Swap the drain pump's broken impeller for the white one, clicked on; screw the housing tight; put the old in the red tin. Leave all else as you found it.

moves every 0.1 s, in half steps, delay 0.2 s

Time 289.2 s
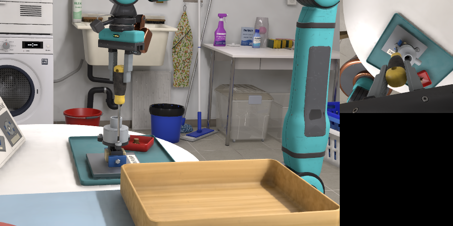C513 R473570611500600500416500555031

R503488500500490500500
R503488500500428500500
R502492501498384499500
R503496500500366500500
R503498500500360500500
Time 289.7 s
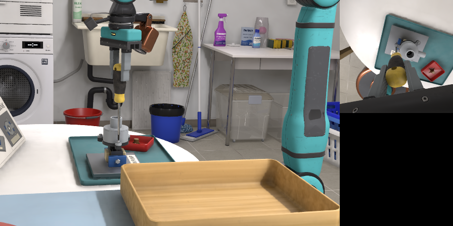C513 R473569611500600500418500558031

R504498498500358500500
R504498499500358500500
R504498500500358500500
R506496501500358502500
R506496502499356502500
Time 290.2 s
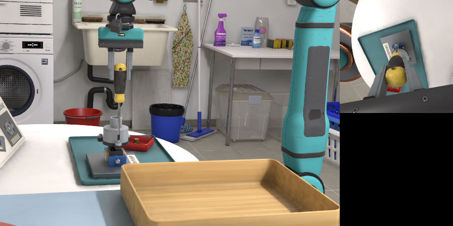C513 R473569611501600501407501462031

R505496503499356502500
R503498503500356500500
R504498502500358500500
R503498501500358500500
R502496502500358500500
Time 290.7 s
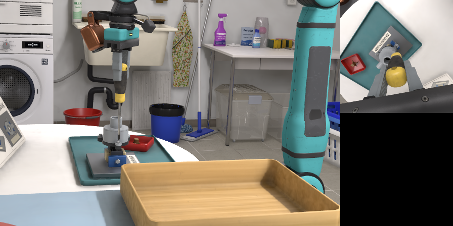C513 R474569611500600501483500401031

R498496502500358498500
R497496503499358498500
R500498504498358499500
R500498503498356499500
R503498500500356500500
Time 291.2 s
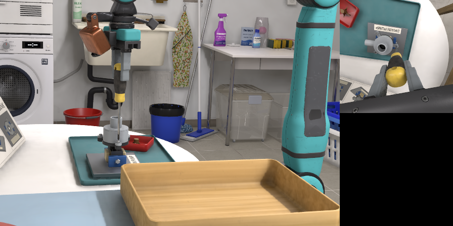C513 R473569612500600500574500433031

R501498502500356500500
R501498502500358500500
R502496502500358500500
R502496500500358500500
R502502501500384500500
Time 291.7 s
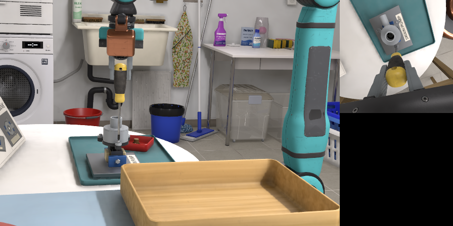C513 R473569612500600500596500528031

R500512500
R498514499501496498500
R499510499501562499500
R503506500501610499500
R503506502500634500500
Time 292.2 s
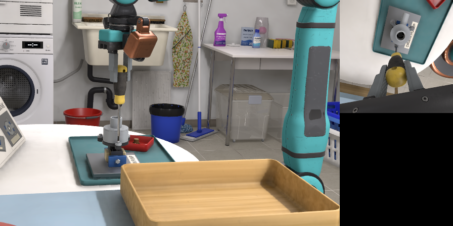C513 R473570612500600500575500567031

R504506502500642500500
R504506501500644500500
R506504501500646500500
R506504501500646500500
R504504501500646500500
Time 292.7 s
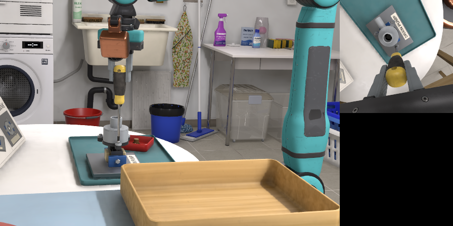C513 R473570612500600500598500481031

R504504498502644499500
R503504497502644499500
R501504498501644498500
R504504500500646500500
R500504500501646498500
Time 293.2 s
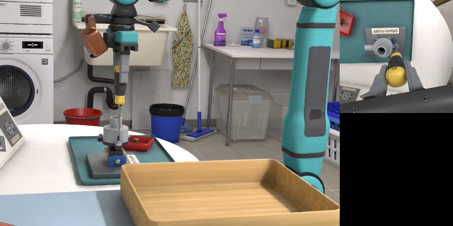C513 R474570611500600500536500407031

R504504498500646500500
R500504500500646498500
R501504497502644499500
R497504499501644497500
R500504497501644499500
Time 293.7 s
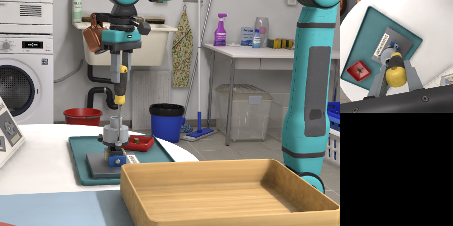C513 R473570611500600500439500421031

R502504501500646500500
R502504501500646500500
R502504500500646500500
R498504502500646498500
R502504502500646500500
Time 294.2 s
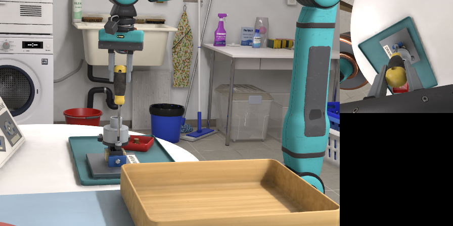C513 R473570611500600500400500509031

R503504501500624500500
R503504501500582500500
R501504501
hold
hold
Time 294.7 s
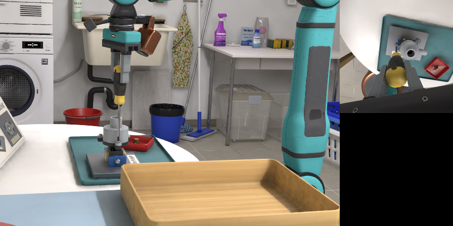C513 R473570611500600500441500581031

hold
R502496501
R501490498501494498500
R501488498501456498500
R503488500500412500500
R504492498500378500500
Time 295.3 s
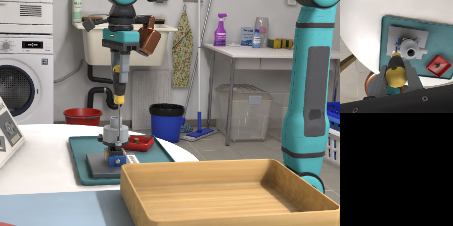C513 R473569611501600500438500578031

R504496502499364501500
R502498499500360500500
R503498501500358500500
R502498500500358500500
R504496500500356500500
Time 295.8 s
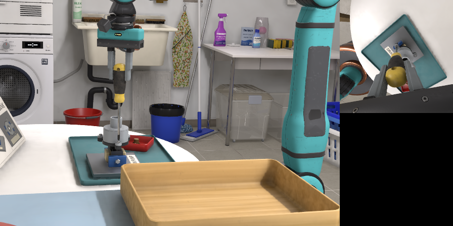C513 R473569611500600500400500508031

R508496502500356502500
R507496503499356502500
R506498502499358502500
R501498501500358500500
R501498502500358500500
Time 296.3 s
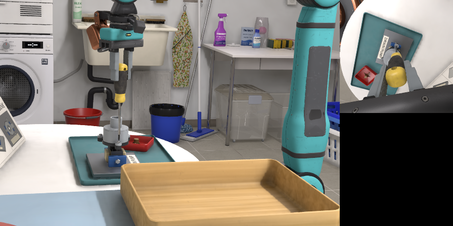C513 R474569611500600500441500419031

R503496501500358500500
R504496501500356500500
R502496502500356500500
R497498503499356498500
R496498503499358497500
